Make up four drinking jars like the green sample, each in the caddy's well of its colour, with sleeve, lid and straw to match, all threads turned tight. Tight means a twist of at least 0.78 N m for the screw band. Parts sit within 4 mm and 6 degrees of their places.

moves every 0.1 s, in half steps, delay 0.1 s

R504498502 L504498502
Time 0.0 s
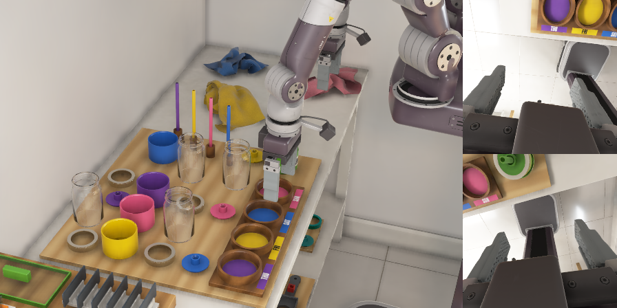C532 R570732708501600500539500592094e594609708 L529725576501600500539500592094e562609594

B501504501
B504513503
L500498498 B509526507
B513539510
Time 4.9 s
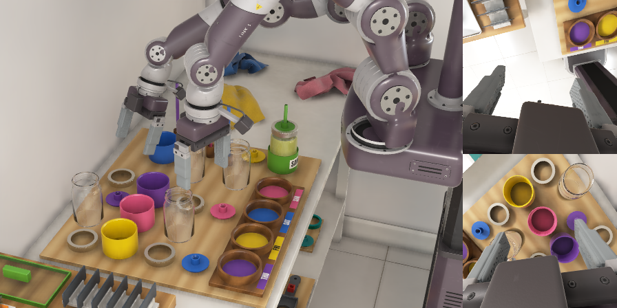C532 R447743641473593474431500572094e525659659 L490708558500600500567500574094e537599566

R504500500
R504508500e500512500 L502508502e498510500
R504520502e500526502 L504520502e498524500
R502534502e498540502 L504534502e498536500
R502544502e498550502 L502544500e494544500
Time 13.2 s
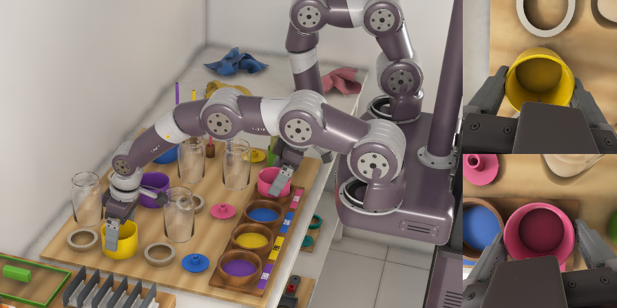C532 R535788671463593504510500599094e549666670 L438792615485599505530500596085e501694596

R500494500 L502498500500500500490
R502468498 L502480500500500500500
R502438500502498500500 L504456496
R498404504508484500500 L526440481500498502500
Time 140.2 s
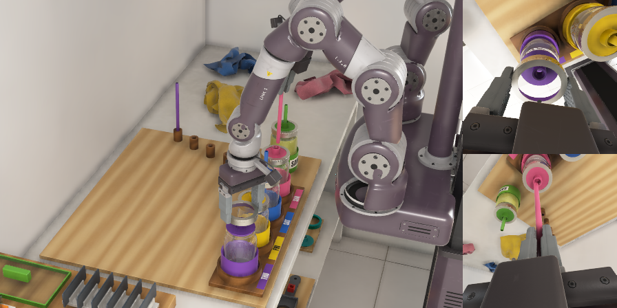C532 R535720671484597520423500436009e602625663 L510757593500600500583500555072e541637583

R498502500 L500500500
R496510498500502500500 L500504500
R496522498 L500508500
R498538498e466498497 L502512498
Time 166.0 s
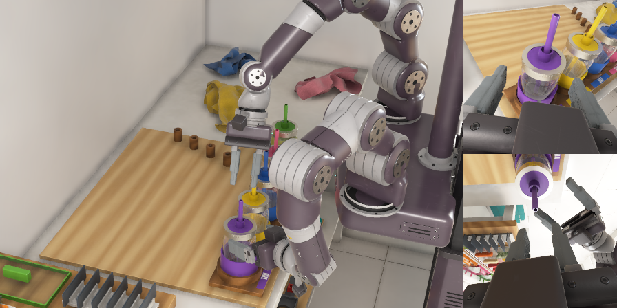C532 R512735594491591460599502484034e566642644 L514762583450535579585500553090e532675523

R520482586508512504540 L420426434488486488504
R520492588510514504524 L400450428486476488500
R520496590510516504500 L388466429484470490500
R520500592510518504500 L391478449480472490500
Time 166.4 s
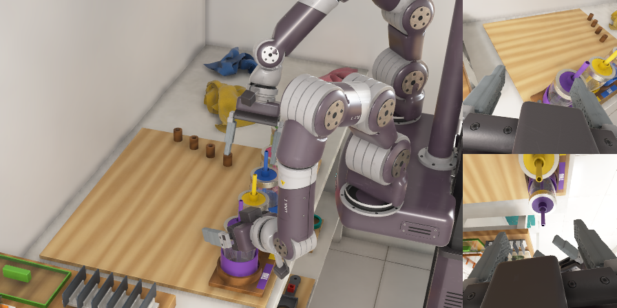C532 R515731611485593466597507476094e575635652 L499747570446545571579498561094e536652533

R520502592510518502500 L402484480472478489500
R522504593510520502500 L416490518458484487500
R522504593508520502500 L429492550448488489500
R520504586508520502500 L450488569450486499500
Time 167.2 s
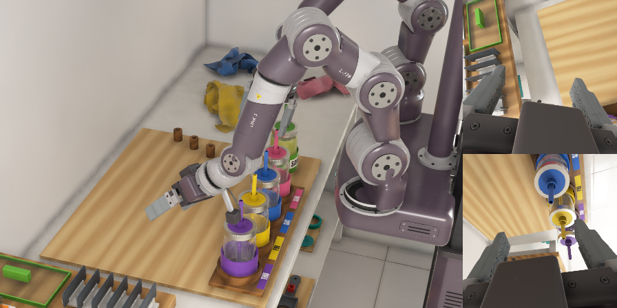C532 R523731647475595482587514452094e588629662 L470742579433571523559532574094e539638569

R522504583510524500500 L571488526458518499500
R520502586510526500500 L558488507441546475500
R516504578508524500500 L544488499445558465500
R514504568508520500500 L538490499455554465500
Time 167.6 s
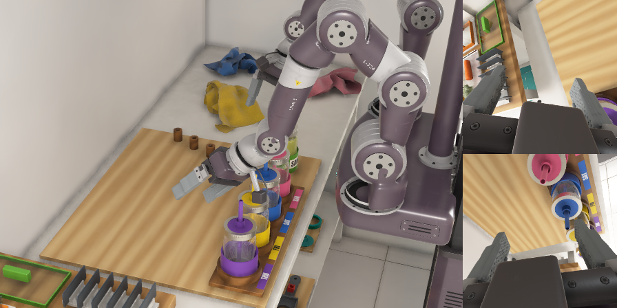C532 R527732664472596492578517439094e590626664 L484739586433574509565552555094e553635576

R516502564508520498500 L536490495459552465500
R518502574508522498500 L542488499459564461500
R522504585510526498500 L550484497459578455500
R522504587510526498500 L554482497465586451500
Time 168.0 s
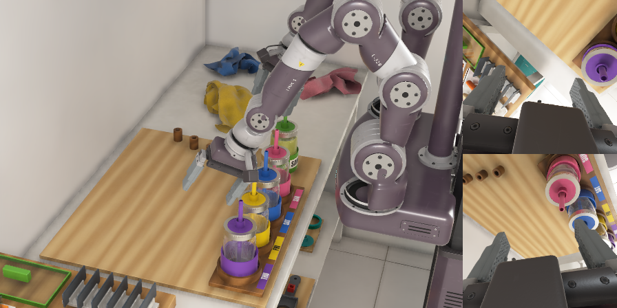C532 R530732678472596500568520429094e592626666 L492738586458591506591542506094e558630576

R520502576508524496500 L548480495473586451500
R515500560506518496500 L530484497481572460500
R511500542506512498500 L510488496489552470500
R507500524 L500492498494528482500
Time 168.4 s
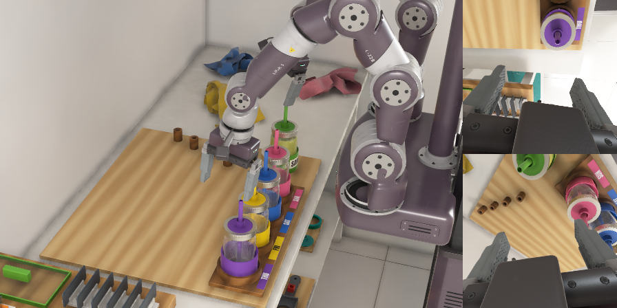C532 R534733693475596509556522420094e591626669 L502734585492600502584508447094e556628576

R504500508 L500496498
hold
hold
R502498500500502500500
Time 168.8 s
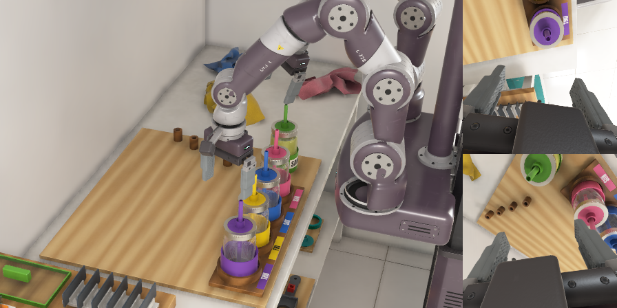C532 R534733696475596511554523419094e591626669 L502733585500600500577500436094e552629577

hold
hold
hold
hold
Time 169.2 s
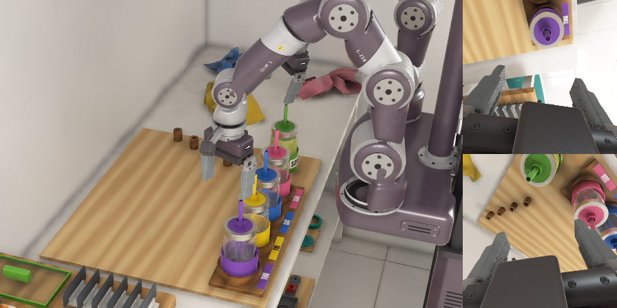C532 R534733696476596511554523419094e591626669 L502733585500600500577500437094e552629577

hold
hold
hold
hold
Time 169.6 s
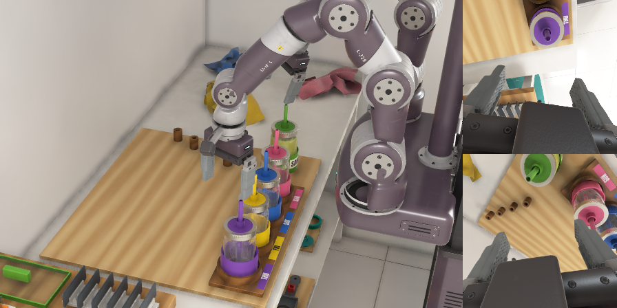C532 R534733696475596511554523419094e591626669 L502733585500600500577500437094e552629577

hold
hold
hold
hold
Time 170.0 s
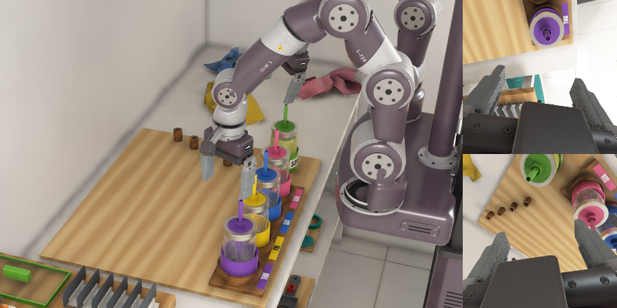C532 R534733696475596511554523419094e591626669 L502733585500600500577500437094e552629577

done
